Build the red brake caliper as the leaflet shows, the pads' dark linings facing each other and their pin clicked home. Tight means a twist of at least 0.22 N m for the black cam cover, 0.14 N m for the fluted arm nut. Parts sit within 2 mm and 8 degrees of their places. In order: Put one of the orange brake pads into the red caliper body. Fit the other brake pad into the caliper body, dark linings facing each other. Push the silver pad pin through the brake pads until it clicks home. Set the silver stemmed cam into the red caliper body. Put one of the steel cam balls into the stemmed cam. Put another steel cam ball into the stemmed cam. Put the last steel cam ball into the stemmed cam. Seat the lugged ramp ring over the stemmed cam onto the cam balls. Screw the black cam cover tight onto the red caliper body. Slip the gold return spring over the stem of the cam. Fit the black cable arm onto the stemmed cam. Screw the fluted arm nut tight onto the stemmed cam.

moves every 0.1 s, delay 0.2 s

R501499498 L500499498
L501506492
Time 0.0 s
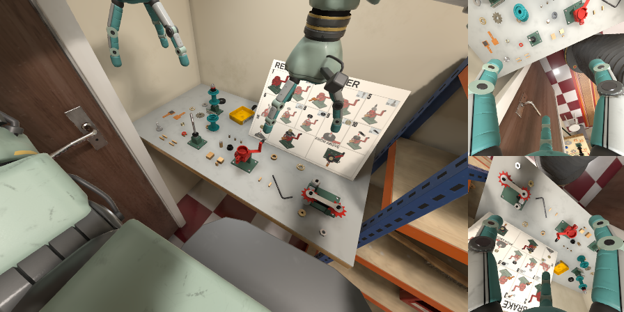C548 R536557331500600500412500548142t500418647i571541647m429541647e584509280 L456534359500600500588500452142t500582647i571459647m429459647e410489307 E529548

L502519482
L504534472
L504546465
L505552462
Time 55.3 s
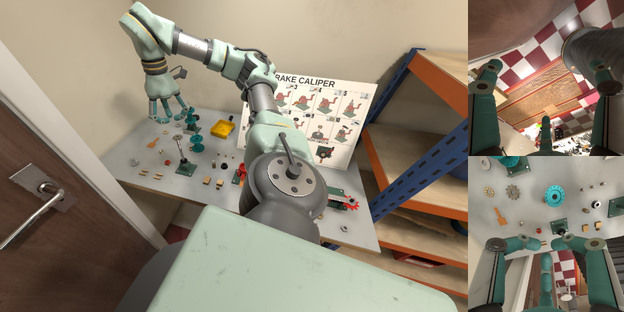C546 R452580367500600500548500412018t500483633i515509633m485508632e518546371 L398565174500600499537501593142t500582647i571459647m429459647e436507113 E432546

hold
hold
hold
hold
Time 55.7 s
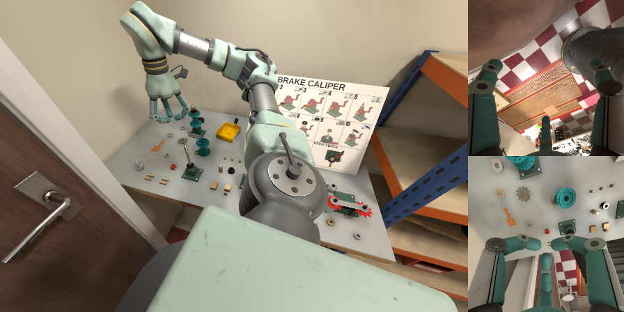C546 R452580367500600500548500412018t500483633i515509633m485508632e518546372 L398565174500600500537500593142t500582647i571459647m429459647e435507113 E432546

hold
hold
L500499500
hold
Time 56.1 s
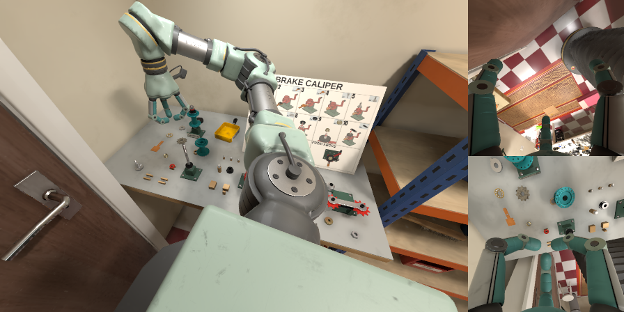C546 R451580368500600500548500412018t500483633i515509633m485508632e516546373 L397565175500600500537500593142t500582647i571459647m429459647e434507114 E432546

hold
hold
hold
hold
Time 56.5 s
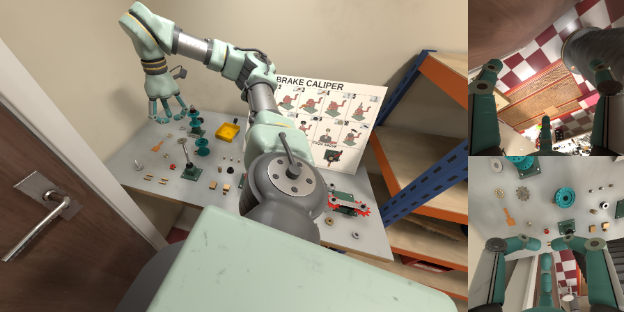C546 R451580368500600500548500412018t500483633i515509633m485508632e516546373 L397565175500600500537500593142t500582647i571459647m429459647e434507114 E432546

R491507508500506500500t500497499i502501499m497502500
R481516516500513500500e484504500
R470527525500522500500t500498500i502501500e475507499
R465534530500528500500e470514499
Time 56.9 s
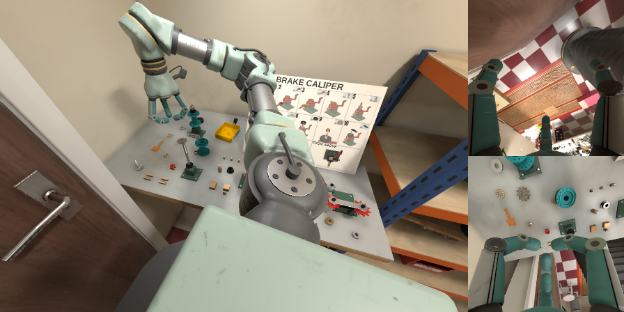C546 R449582370500600500544500410022t500481632i516509632m483509632e514547373 L397565175500600500537500593142t500582647i571459647m429459647e434507114 E432546

R462539532500533500500e465520497
R462541532500536501500e463522496
R463543532501537501500e461522494
R464543531501535501500e460523492
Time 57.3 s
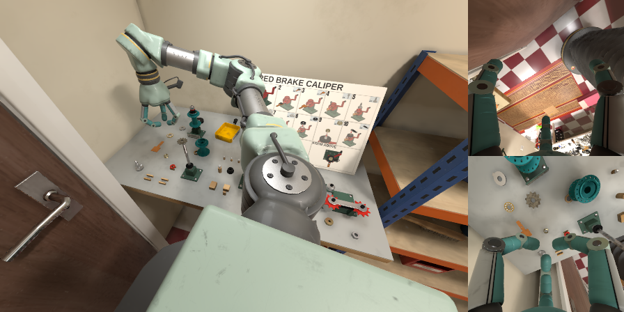C546 R437593379501600499513499401024t500480633i517510633m482510632e505552372 L397565175500600500537500593142t500582647i571459647m429459647e434507114 E432546

R466543529501532500500e459525489
R470543526500526500500e461523488
R479539517500518500500e470521490
R489533509e483519493
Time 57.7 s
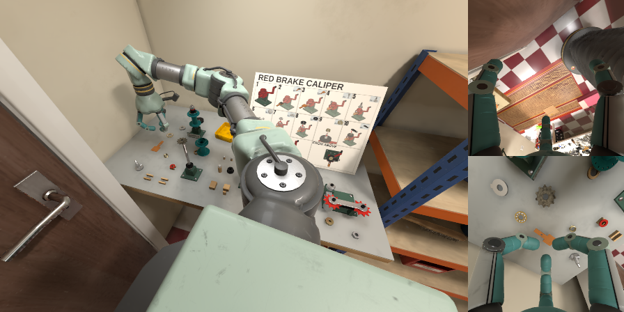C546 R427605388500600500481500402024t500480633i517510633m482510632e496557370 L397565175500600500537500593142t500582647i571459647m429459647e434507114 E432546

R497521503
R501511500501501501500
hold
hold
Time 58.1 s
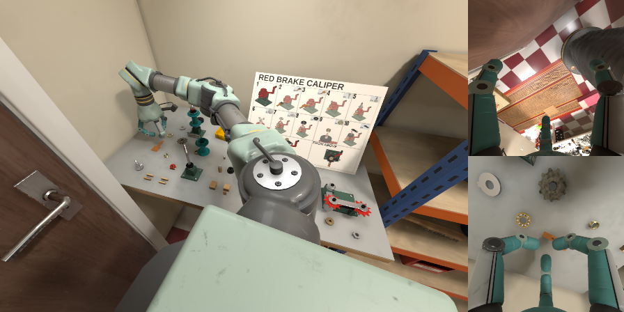C546 R423616391500600499469499405024t500480633i517510633m482510632e489563368 L397565175500600500537500593142t500582647i571459647m429459647e434507114 E432546

hold
hold
hold
hold
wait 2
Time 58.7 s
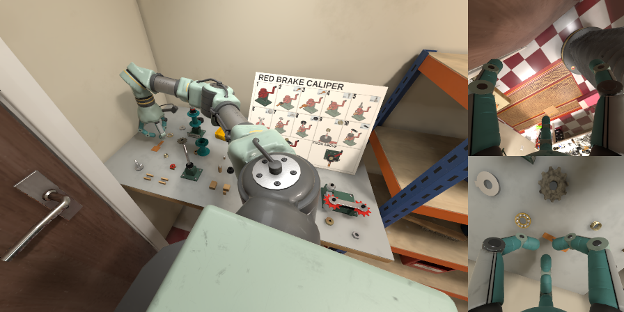C546 R423616391500600500469500405024t500480633i517510633m482510632e490564368 L397565175500600500537500593142t500582647i571459647m429459647e434507114 E432546

R501498500
R501497500
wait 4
R501507499
R501515498
